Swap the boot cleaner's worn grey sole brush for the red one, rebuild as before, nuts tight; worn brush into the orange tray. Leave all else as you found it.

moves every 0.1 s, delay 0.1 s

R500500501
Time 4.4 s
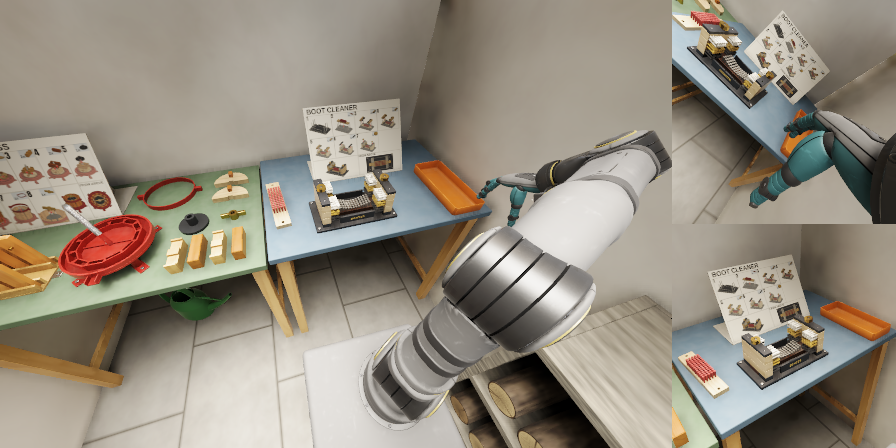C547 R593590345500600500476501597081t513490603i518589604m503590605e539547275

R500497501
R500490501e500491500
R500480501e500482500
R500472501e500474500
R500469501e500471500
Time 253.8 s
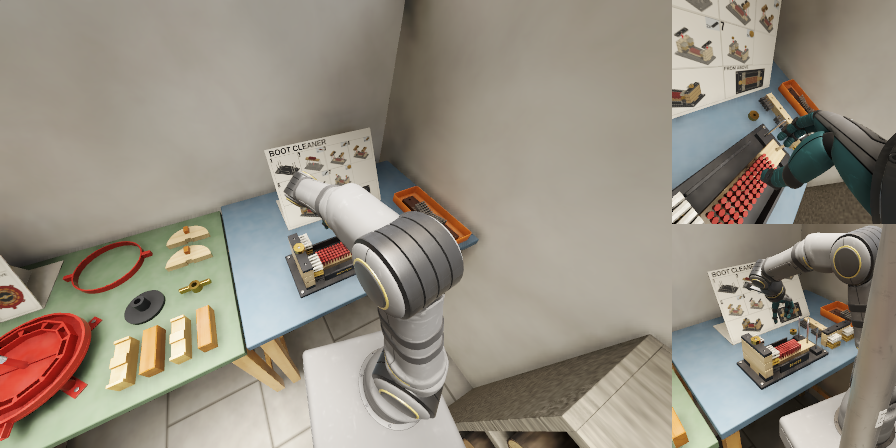C547 R502624368495600505582501557043t513511604i520568605m506567605e518550282

R566512550506509503500
R566513550506509503500
R566512550506509503500
R565513550505510502500
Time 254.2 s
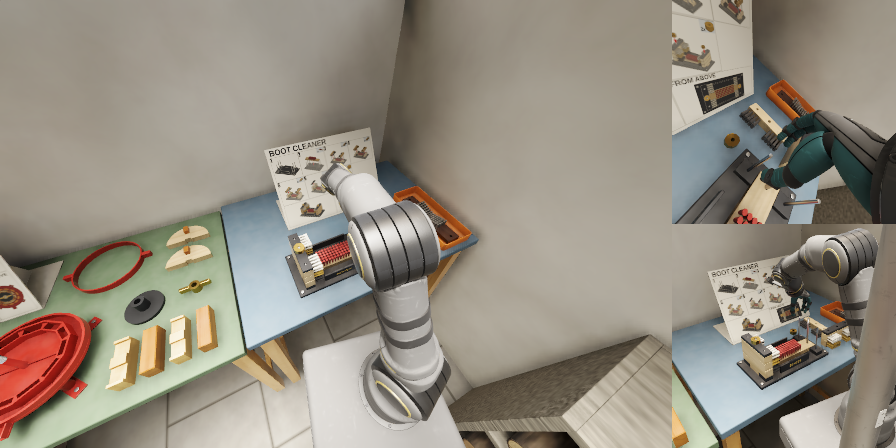C547 R521628383492599511587501549043t513511604i520568605m506567605e516552290

R564516549505510502500
R560522546506510502500
R549531537
R536538527504505501500
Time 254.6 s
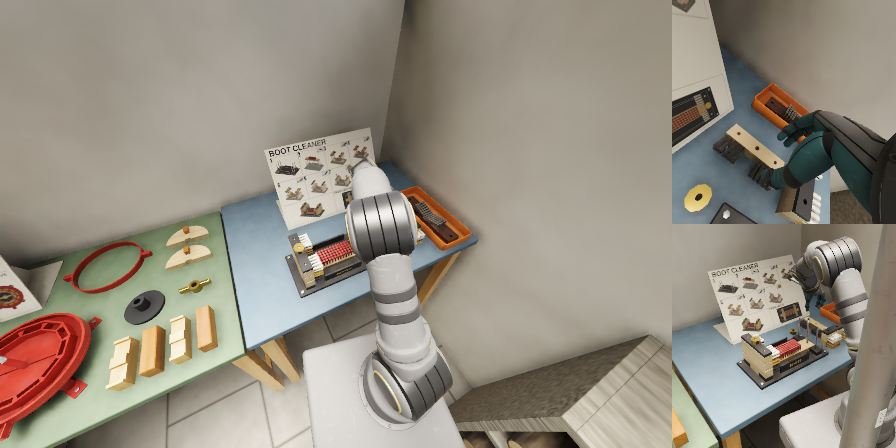C547 R540633398492598516592501539043t513511604i520568605m506567605e516558302

R521539517
R511534509
R504523504
hold
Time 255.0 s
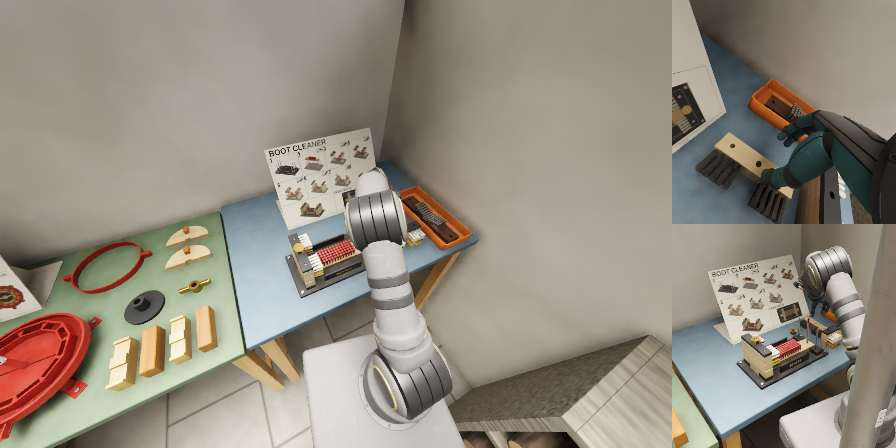C547 R547644403492598519593501537043t513511604i520568605m506567605e516565312

hold
hold
hold
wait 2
R500508500
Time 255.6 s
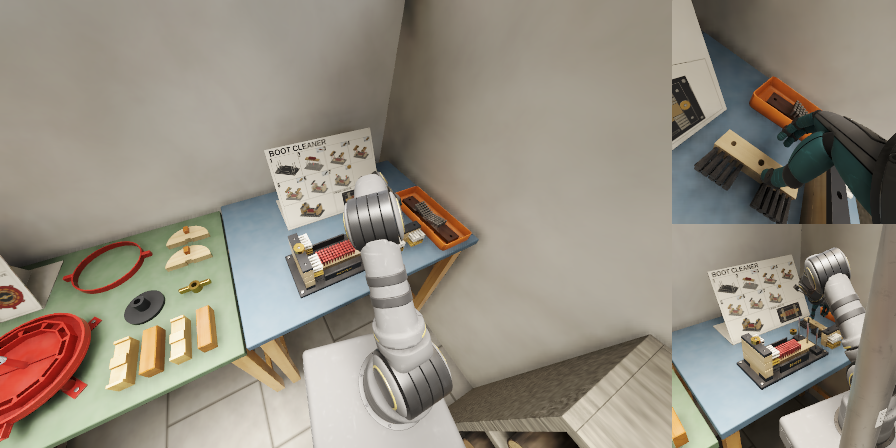C547 R548647403492598519593501536043t513511604i520568605m506567605e516567313

R500517500
R500526500500501500500
R500529500t500502500i500497500m500497500
R500527500t500505500i500495500m500495500
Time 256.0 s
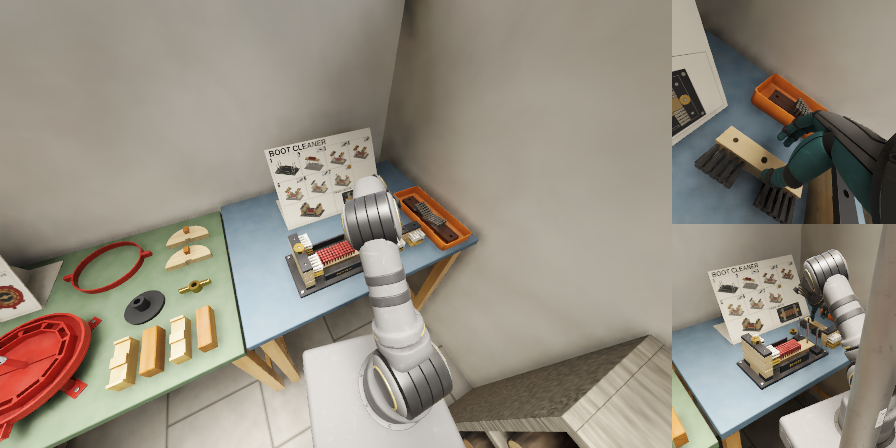C547 R547650403492598519593501536043t513511604i520568605m506567605e515568314

R500522500i500495500m500495500
R500514500t500504500i500495500m500495500
Rt500504500i500494500m500495500
Rt499504500i500494500m500495500
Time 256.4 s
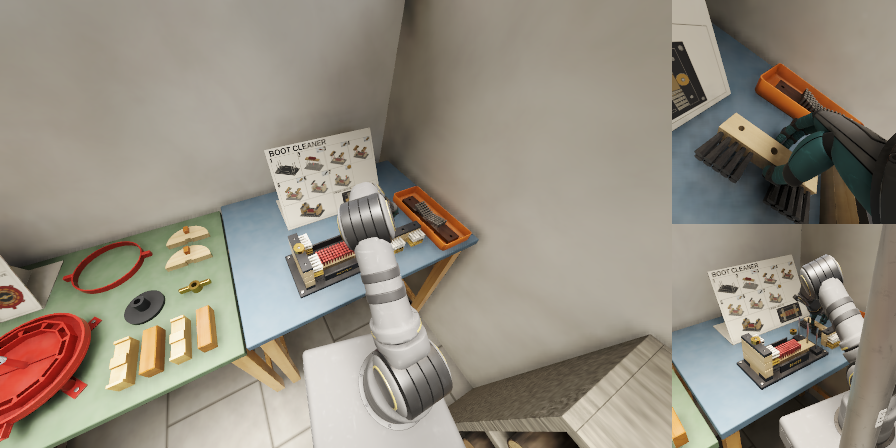C547 R547658403492598519593501536033t513516604i520562606m506562605e513572317

Rt499504500i500494500m500495500
Rt499500500i500499500m500499500
Rt501510498i499495498m500496498
Rt502521494i499490497m499491496
Rt503527491i498487496m499488495
hold
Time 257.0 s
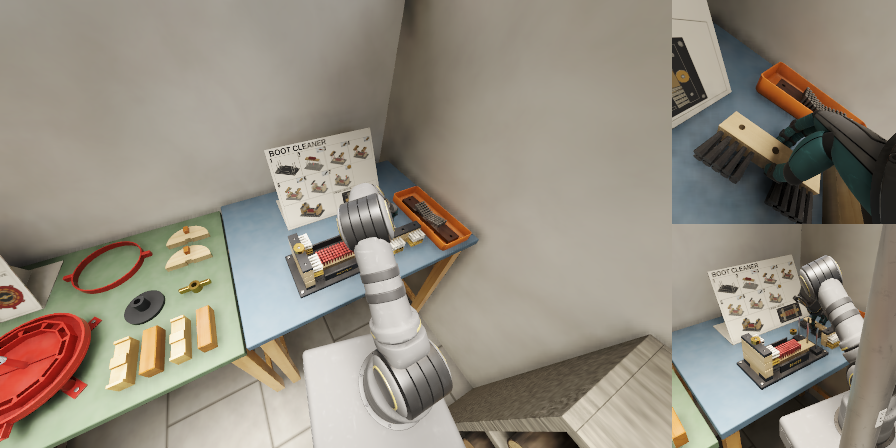C547 R547659403492598519593501536025t513519604i520557605m506557605e513572317

Rt503526491i498486496m499487496
R500498500
R500489500
R500478499
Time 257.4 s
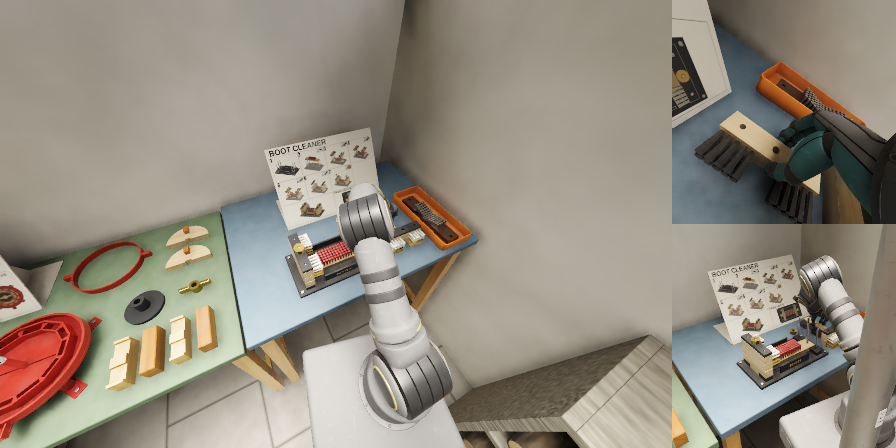C547 R547658403492598519593501536024t513520604i520557605m505557605e513572317

R499467495
R497460491
R494455481500499500500
R490451472
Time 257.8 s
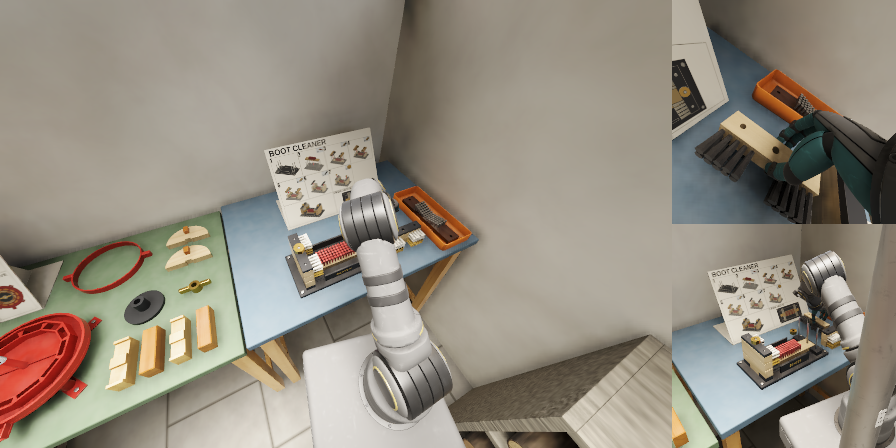C547 R547651402492598519593501536024t513520604i520557605m505557605e514568313

R486450460499498500500
R482450451499498501500
R481453446499497501500
R481457446
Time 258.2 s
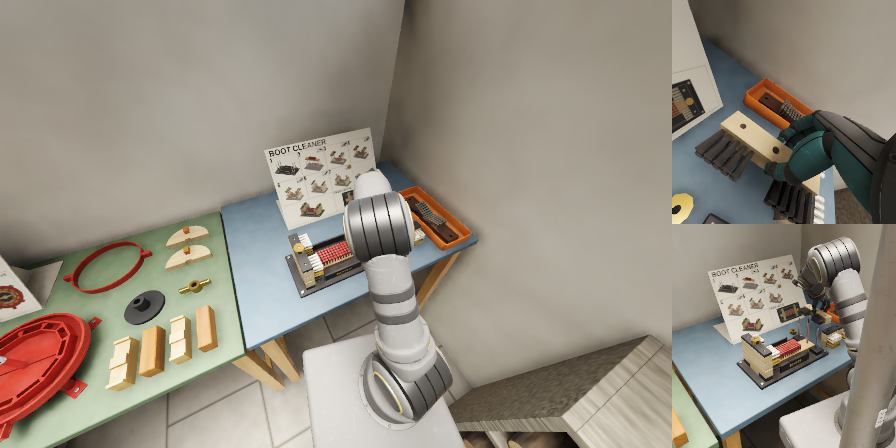C547 R543635392492598520593500537024t513520604i520557605m505557605e516557300

R484464453499498500500
R488473464
R493483477499499500500
R496491489
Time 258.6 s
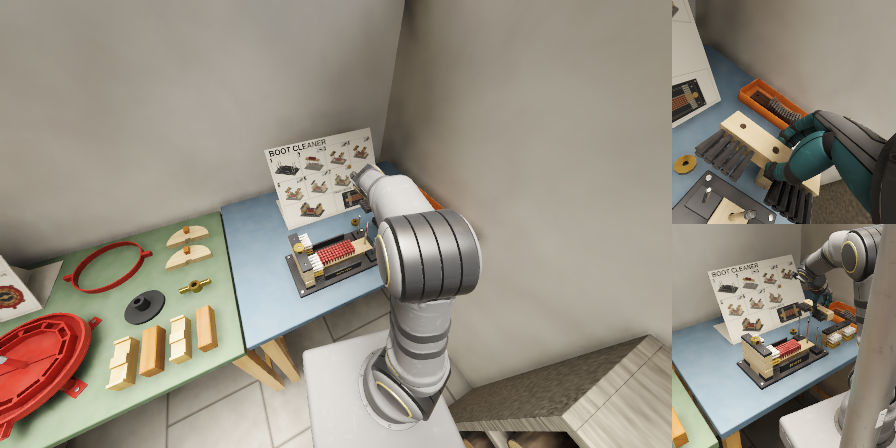C547 R538624379491598520592501539024t513520604i520557605m505557605e524549283

hold
Rt501526491m500488495
R500499500
hold
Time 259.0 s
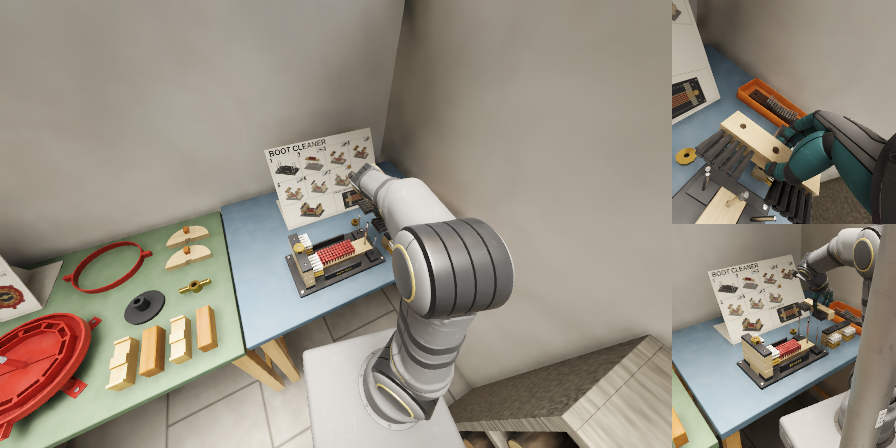C547 R537621374491598519592501540024t513520604i520557605m505557605e527548280

hold
hold
hold
R492499497
R484499493
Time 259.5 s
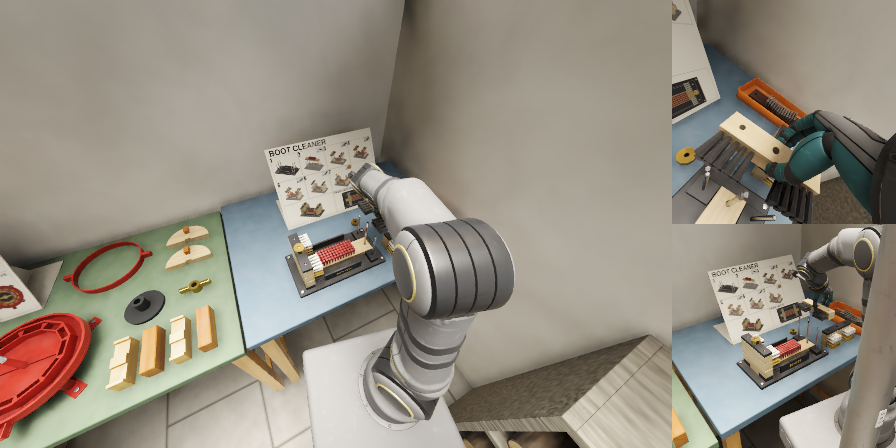C547 R537621374491598519592501540024t512520604i520556605m505557605e527548280

R477499489499500500500
R475500488
R478502490
R485504493
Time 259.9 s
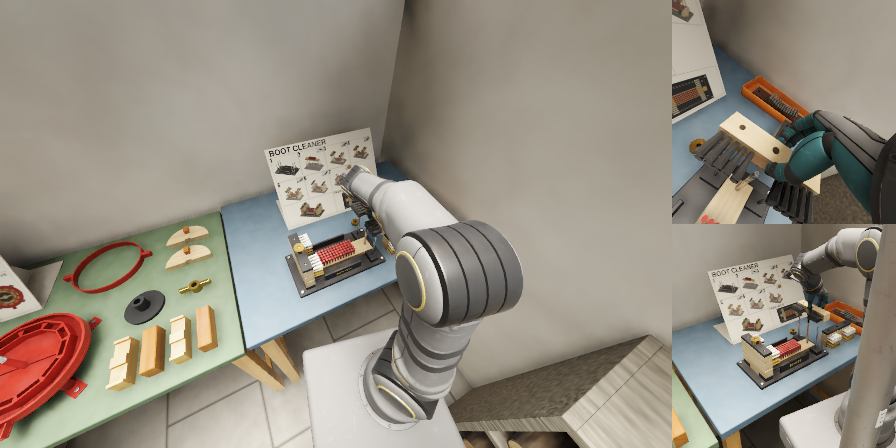C547 R531621372491598519592501540024t512520604i520556605m505557605e528547278

R491506496
R496507499
R499509500
R500511500
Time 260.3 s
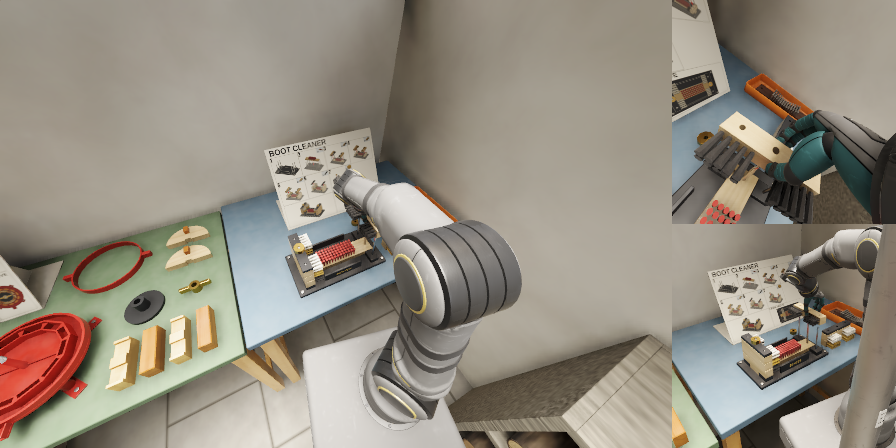C547 R527622370491598518592501540024t512520604i520556605m505557605e527547278

R501513500
R501514500
R501514500
R501513501
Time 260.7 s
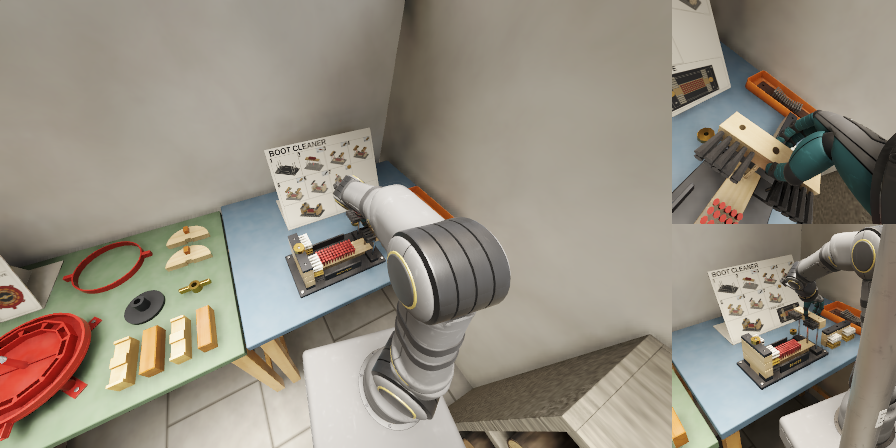C547 R527626370491598518592501540024t512520604i520556605m505557605e526548279

R501510501
hold
hold
R501500500t503526491
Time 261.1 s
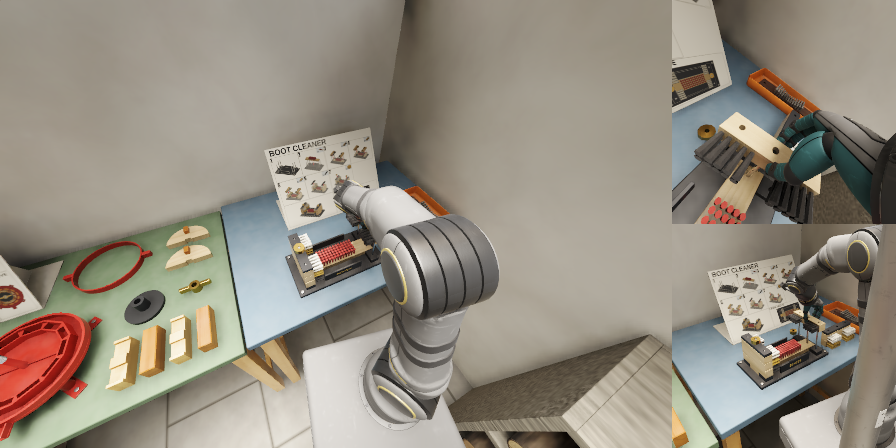C547 R527630370491598518592501540024t512520604i520556605m505557605e525548281

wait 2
R500508500
R500517501
R501527501
R501533501
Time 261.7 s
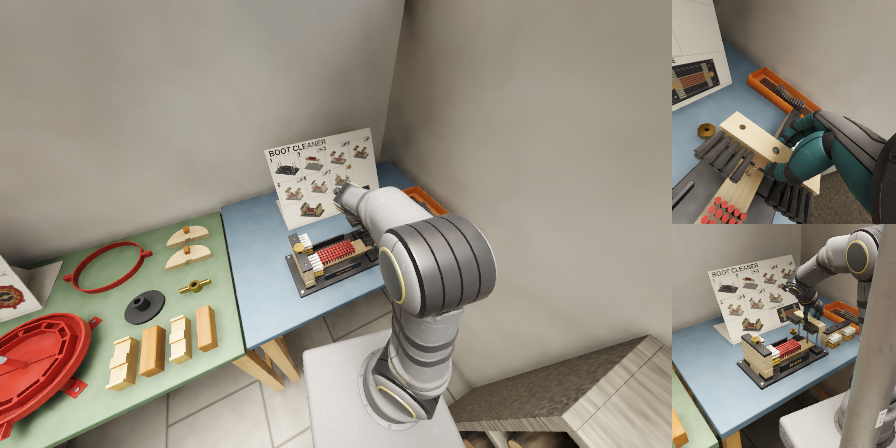C547 R527631370491598518592501540024t512520604i520556605m505557605e524548281

R501536500
R501537500500501500500
R501534500
R501530500
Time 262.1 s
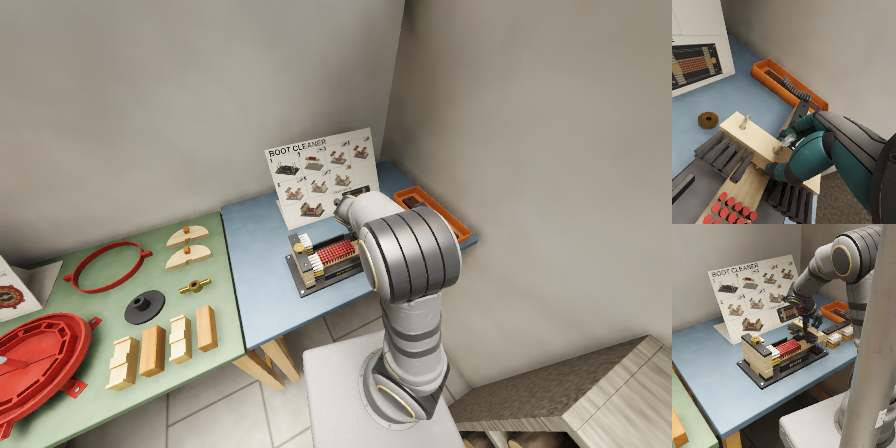C547 R527641370491598518592501540024t512520604i520556605m505557605e518550286

R501523500
R501517501
R501510501
hold
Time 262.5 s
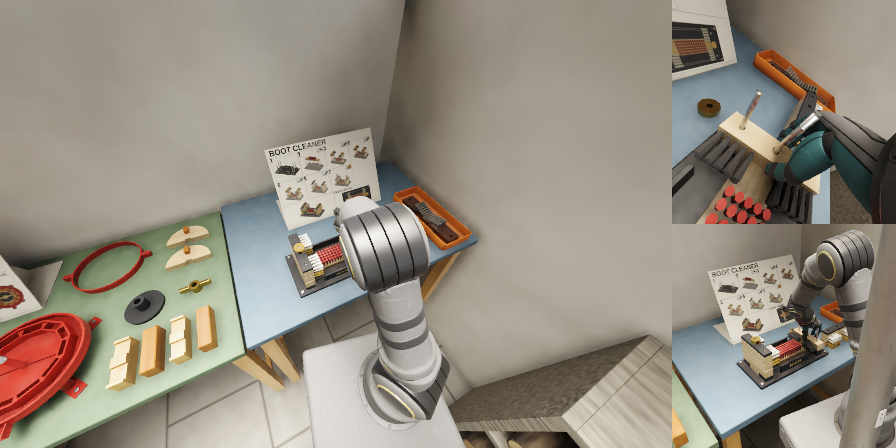C547 R527650370491598518592501539024t512520604i520556605m505557605e514553290

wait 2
Rt503521494i499490497m500491496
Rt501507499i500497499m500497499
Rt500499500i500501500m500501500
Rt500499500i500501500m500501500
Rt500499500i500502500m500502500
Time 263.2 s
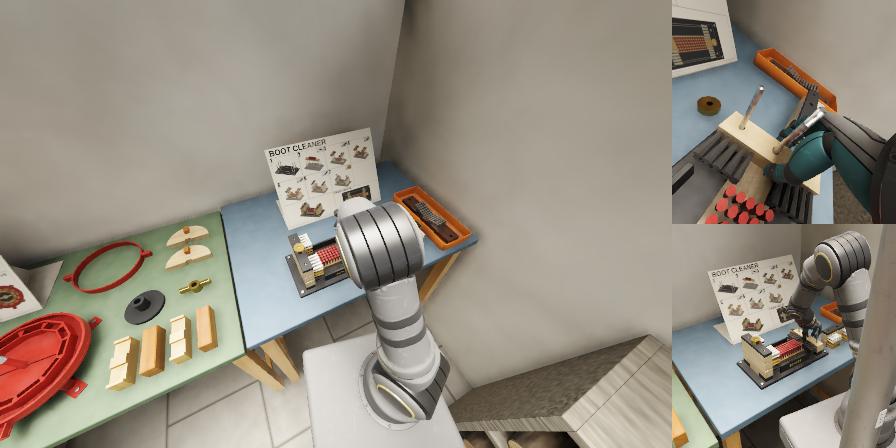C547 R527652370491598518592501539028t512517605i520557605m505558605e513553291

Rt500499500i500503500m500503500
Rt500496499i500506500m500506500
Rt500492499i500509500m500508500
Rt500494500
